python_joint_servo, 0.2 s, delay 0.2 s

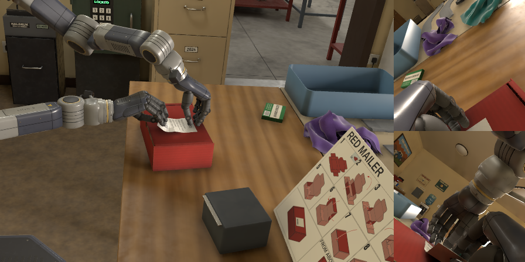R joints 8 -3 -36 91 -94 -21 92, 541 -34 103, 79 9 -61, 61 7 79, 0, tips 16 42 123, 22 53 126, 3 54 125, -12 46 121, -28 51 110. L joints -6 57 -51 54 12 -74 55, 636 -23 92, -1 -1 -100, -99 -12 1, 4, tips 14 -37 124, 21 -55 125, 4 -56 125, -12 -56 121, -28 -59 109. Torso joints 607. Base. Camera 447 -1111 675, 16 86 -49, 99 -13 9
right.servo_j([0.133, -0.055, -0.621, 1.588, -1.638, -0.367, 1.613])
right.gripper.move(0.000)
right.move_thumb(0.016, 0.042, 0.123)
right.move_index(0.022, 0.053, 0.126)
right.move_middle(0.003, 0.054, 0.125)
right.move_ring(-0.012, 0.046, 0.121)
right.move_little(-0.028, 0.051, 0.110)
left.servo_j([-0.104, 0.989, -0.887, 0.949, 0.202, -1.287, 0.960])
left.gripper.move(0.004)
left.move_thumb(0.014, -0.037, 0.124)
left.move_index(0.021, -0.055, 0.125)
left.move_middle(0.004, -0.056, 0.125)
left.move_ring(-0.012, -0.056, 0.121)
left.move_little(-0.028, -0.059, 0.109)
torso.move(0.607)
base.move(0.000, 0.000, 0.000)

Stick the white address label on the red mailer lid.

right.servo_j([0.134, -0.068, -0.621, 1.617, -1.599, -0.374, 1.563])
right.gripper.move(0.017)
right.move_thumb(0.015, 0.027, 0.124)
right.move_index(0.022, 0.066, 0.125)
right.move_middle(0.003, 0.066, 0.125)
right.move_ring(-0.012, 0.063, 0.121)
right.move_little(-0.028, 0.067, 0.110)
left.servo_j([-0.105, 0.978, -0.893, 0.935, 0.196, -1.272, 0.966])
left.gripper.move(0.003)
left.move_thumb(0.016, -0.038, 0.124)
left.move_index(0.021, -0.056, 0.125)
left.move_middle(0.004, -0.056, 0.126)
